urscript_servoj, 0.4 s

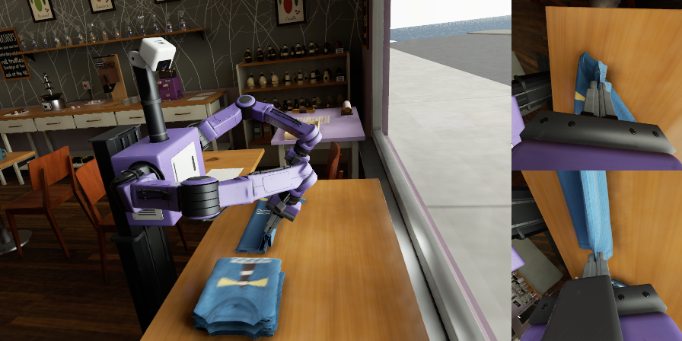R joints 100 31 73 89 -13 -121 7, 426 -113 880, -54 0 -84, 84 0 -54, 4. L joints 120 51 46 93 -13 -122 -18, 426 319 879, -54 0 -84, 84 0 -54, 4. Torso joints 664. Base. Camera 643 -1049 1444, -23 91 -35, 97 20 -11
servoj([1.7430, 0.5371, 1.2809, 1.5561, -0.2283, -2.1047, 0.1135]) # right
rq_move(243) # right
servoj([2.0896, 0.8959, 0.8008, 1.6178, -0.2279, -2.1328, -0.3213]) # left
rq_move(245) # left
set_torso([0.664])
set_base([0.000, 0.000, 0.0000])

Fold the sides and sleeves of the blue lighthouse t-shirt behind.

servoj([1.7017, 0.4596, 1.2504, 1.3964, -0.1718, -2.1625, 0.0637]) # right
rq_move(255) # right
servoj([2.0001, 0.7955, 0.8009, 1.4633, -0.1720, -2.1578, -0.3735]) # left
rq_move(255) # left
set_base([0.000, 0.000, 0.0002])
